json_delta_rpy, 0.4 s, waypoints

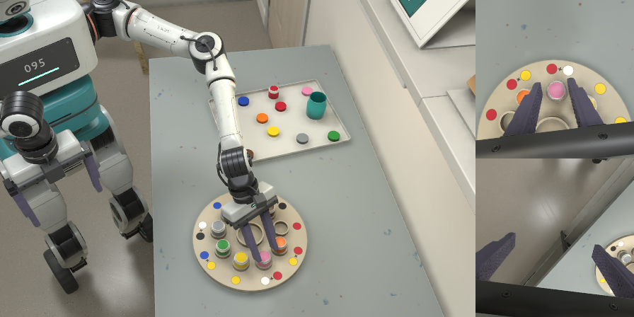R 466 -100 313, 0 0 -100, 0 100 0, 128. L 720 242 82, 47 0 -88, -1 -100 0, 43. Camera 1108 -157 1123, -49 39 -78, 62 79 1

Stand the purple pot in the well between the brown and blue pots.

{"right": {"position": {"x": -0.2, "y": 0.0, "z": 0.1}, "rotation": {"roll": 0.0, "pitch": 0.0, "yaw": -0.1}}, "left": {"position": {"x": -134.7, "y": 65.0, "z": 19.2}, "rotation": {"roll": 0.3, "pitch": 10.6, "yaw": -5.8}, "grip": 0.36}}
